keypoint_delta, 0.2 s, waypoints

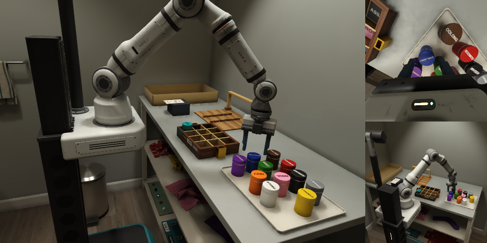R 282 402 798, 0 100 0, 92 0 -40, 64. Base. Camera 497, 1 36 93, 100 -4 0

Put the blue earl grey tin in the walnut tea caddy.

R500515499501501500501500500
